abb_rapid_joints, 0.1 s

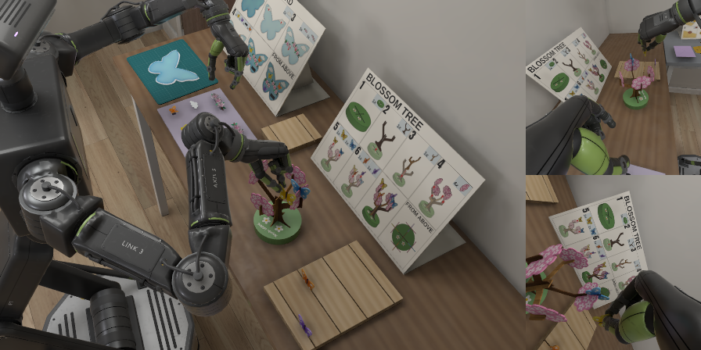R joints 83 50 -71 128 41 -98 37, 487 -217 237, 27 -47 -84, 93 35 10, 0, tips 15 37 124, 17 50 125, 6 45 64, -10 42 57, -22 41 52. L joints 67 43 -42 94 101 -87 8, 463 135 254, -37 -29 -88, -65 76 3, 29, tips 15 -17 124, 15 -77 126, 6 -43 74, -10 -40 66, -21 -39 59. Torso joints 443. Base. Camera 207 -916 1144, 21 62 -76, 94 -33 0
T_ROB_R: MoveAbsJ [83.1,49.9,-71.4,127.9,41.5,-97.6,37.2], vmax, fine, tool0;
T_ROB_R: g_MoveTo 0.0;
T_ROB_R: Set_thumb [15.0,37.4,124.1];
T_ROB_R: Set_index [16.9,49.9,125.2];
T_ROB_R: Set_middle [6.1,45.0,64.2];
T_ROB_R: Set_ring [-10.5,42.1,57.4];
T_ROB_R: Set_little [-21.8,41.2,51.9];
T_ROB_L: MoveAbsJ [67.4,42.7,-41.9,94.4,101.1,-87.2,8.0], vmax, fine, tool0;
T_ROB_L: g_MoveTo 28.7;
T_ROB_L: Set_thumb [15.2,-16.6,124.3];
T_ROB_L: Set_index [15.4,-77.1,125.6];
T_ROB_L: Set_middle [6.3,-43.4,74.0];
T_ROB_L: Set_ring [-10.0,-40.5,65.8];
T_ROB_L: Set_little [-21.5,-38.9,59.4];
Set_torso [442.8];
Set_base [0.0,0.0,0.0];

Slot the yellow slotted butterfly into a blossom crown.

T_ROB_R: MoveAbsJ [86.2,41.6,-71.5,127.4,43.5,-102.6,39.4], vmax, fine, tool0;
T_ROB_R: g_MoveTo 0.1;
T_ROB_R: Set_thumb [16.3,44.5,121.9];
T_ROB_R: Set_index [18.0,43.4,123.3];
T_ROB_R: Set_middle [6.1,45.0,64.1];
T_ROB_R: Set_ring [-10.6,42.3,57.3];
T_ROB_R: Set_little [-21.2,40.4,52.5];
T_ROB_L: MoveAbsJ [67.3,42.5,-41.5,94.4,100.9,-87.5,8.1], vmax, fine, tool0;
T_ROB_L: g_MoveTo 28.9;
T_ROB_L: Set_thumb [15.1,-16.6,124.4];
T_ROB_L: Set_index [15.3,-77.3,125.5];
T_ROB_L: Set_middle [6.3,-43.4,73.9];
T_ROB_L: Set_ring [-10.1,-40.4,65.8];
T_ROB_L: Set_little [-21.0,-39.0,59.2];
